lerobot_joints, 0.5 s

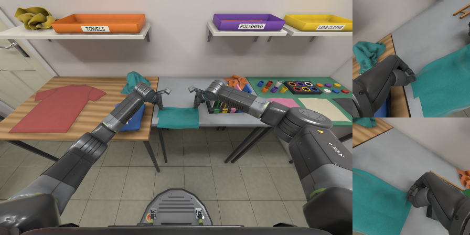R joints 76 31 -84 77 56 -53 57, 625 -120 34, -7 21 -98, 100 0 -7, 0, tips 16 39 123, 16 54 124, 7 45 63, -10 43 56, -22 42 51. L joints 54 19 -46 79 32 -74 43, 613 93 34, -7 -17 -98, -100 0 7, 0, tips 15 -40 126, 16 -54 126, 6 -45 63, -10 -43 56, -22 -42 51. Torso joints 260. Base. Head 0 47. Camera 107 0 564, 63 0 -78, 0 -100 0
{"right_j1.pos": 75.8, "right_j2.pos": 31.2, "right_j3.pos": -83.7, "right_j4.pos": 76.6, "right_j5.pos": 55.8, "right_j6.pos": -53.2, "right_j7.pos": 57.3, "right_grip.pos": 0, "right_thumb_x.pos": 16.1, "right_thumb_y.pos": 39.0, "right_thumb_z.pos": 123.0, "right_index_x.pos": 16.5, "right_index_y.pos": 53.9, "right_index_z.pos": 124.3, "right_middle_x.pos": 6.6, "right_middle_y.pos": 45.1, "right_middle_z.pos": 63.0, "right_ring_x.pos": -10.3, "right_ring_y.pos": 42.9, "right_ring_z.pos": 56.2, "right_little_x.pos": -22.0, "right_little_y.pos": 41.9, "right_little_z.pos": 51.3, "left_j1.pos": 53.9, "left_j2.pos": 18.9, "left_j3.pos": -45.9, "left_j4.pos": 79.0, "left_j5.pos": 31.7, "left_j6.pos": -73.7, "left_j7.pos": 42.7, "left_grip.pos": 0, "left_thumb_x.pos": 14.8, "left_thumb_y.pos": -40.4, "left_thumb_z.pos": 125.8, "left_index_x.pos": 16.2, "left_index_y.pos": -54.4, "left_index_z.pos": 126.4, "left_middle_x.pos": 6.3, "left_middle_y.pos": -45.0, "left_middle_z.pos": 62.9, "left_ring_x.pos": -10.1, "left_ring_y.pos": -42.6, "left_ring_z.pos": 55.7, "left_little_x.pos": -21.9, "left_little_y.pos": -41.9, "left_little_z.pos": 50.9, "t1.pos": 260.1, "forward.pos": 0.0, "left.pos": 0.0, "turn_left.pos": 0.0, "pan.pos": -0.1, "tilt.pos": 47.1}

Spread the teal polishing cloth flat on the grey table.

{"right_j1.pos": 75.8, "right_j2.pos": 29.9, "right_j3.pos": -83.4, "right_j4.pos": 73.6, "right_j5.pos": 56.7, "right_j6.pos": -52.5, "right_j7.pos": 55.3, "right_grip.pos": 0, "right_thumb_x.pos": 16.0, "right_thumb_y.pos": 47.0, "right_thumb_z.pos": 120.2, "right_index_x.pos": 17.4, "right_index_y.pos": 46.7, "right_index_z.pos": 121.3, "right_middle_x.pos": 6.5, "right_middle_y.pos": 44.5, "right_middle_z.pos": 63.2, "right_ring_x.pos": -10.4, "right_ring_y.pos": 43.1, "right_ring_z.pos": 55.9, "right_little_x.pos": -21.6, "right_little_y.pos": 41.9, "right_little_z.pos": 51.5, "left_j1.pos": 54.0, "left_j2.pos": 18.6, "left_j3.pos": -45.9, "left_j4.pos": 78.2, "left_j5.pos": 31.6, "left_j6.pos": -73.2, "left_j7.pos": 42.5, "left_grip.pos": 0, "left_thumb_x.pos": 15.6, "left_thumb_y.pos": -57.6, "left_thumb_z.pos": 120.0, "left_index_x.pos": 18.9, "left_index_y.pos": -36.6, "left_index_z.pos": 119.7, "left_middle_x.pos": 6.3, "left_middle_y.pos": -44.6, "left_middle_z.pos": 62.9, "left_ring_x.pos": -10.6, "left_ring_y.pos": -42.0, "left_ring_z.pos": 56.0, "left_little_x.pos": -21.3, "left_little_y.pos": -41.1, "left_little_z.pos": 51.2, "t1.pos": 260.1, "forward.pos": -0.1, "left.pos": 0.0, "turn_left.pos": 0.0, "pan.pos": -0.1, "tilt.pos": 47.1}
